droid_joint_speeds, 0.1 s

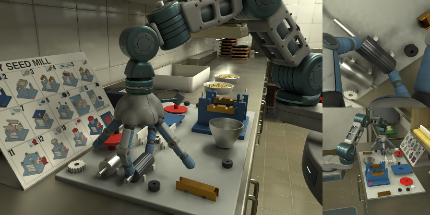R joints 28 -71 39 78 0 63 -46, 548 236 907, 0 0 -100, 2 100 0, 76, tips 0 -47 157, 120 0 141, 0 48 157, -121 0 141. Torso joints 572. Base. Camera 308 717 1199, 35 -89 -30, -93 -37 1

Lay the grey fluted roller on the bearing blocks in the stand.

[-0.01, 0.00, -0.07, 0.00, 0.00, 0.07, 0.00, 0.62, 0.000, 0.000, 0.000, -0.023, 0.000, 0.016, 0.000, 0.000, 0.000, 0.023, 0.000, 0.015, 0.000, 0.000, 0.000, 0.00]
